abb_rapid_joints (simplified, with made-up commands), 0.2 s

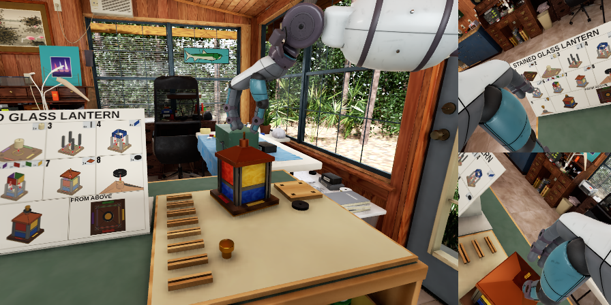R joints -15 116 65 100 94 -59 23, 794 -361 224, 6 3 -100, 97 23 6, 33, tips 21 31 153, 34 85 154, 9 85 154. L joints 143 45 -69 104 78 -99 55, 739 171 348, 0 0 -100, -100 0 0, 119, tips 22 14 152, 30 -130 154, 6 -130 154. Torso joints 286. Base. Camera 319 20 311, 79 -55 -26, -57 -82 0
T_ROB_R: MoveAbsJ [-15.2,115.7,64.8,100.3,93.6,-59.2,23.4], v10, fine, tool0;
T_ROB_R: g_MoveTo 33.4;
T_ROB_R: Set_thumb [21.5,31.2,152.8];
T_ROB_R: Set_index [34.0,84.8,154.2];
T_ROB_R: Set_middle [9.1,85.1,154.1];
T_ROB_L: MoveAbsJ [142.7,45.4,-68.8,103.7,77.7,-99.5,54.7], v10, fine, tool0;
T_ROB_L: g_MoveTo 119.0;
T_ROB_L: Set_thumb [21.5,13.6,151.9];
T_ROB_L: Set_index [29.9,-129.6,153.6];
T_ROB_L: Set_middle [5.8,-130.1,154.5];
Set_torso [285.9];
Set_base [0.0,0.0,0.0];

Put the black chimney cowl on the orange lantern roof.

T_ROB_R: MoveAbsJ [-14.8,115.9,64.6,100.1,93.9,-59.3,23.2], v10, fine, tool0;
T_ROB_R: g_MoveTo 33.5;
T_ROB_R: Set_thumb [21.4,31.3,152.8];
T_ROB_R: Set_index [34.1,85.2,154.5];
T_ROB_R: Set_middle [9.1,85.0,154.1];
T_ROB_L: MoveAbsJ [142.8,45.3,-68.8,103.6,77.8,-99.5,54.7], v10, fine, tool0;
Set_torso [284.9];
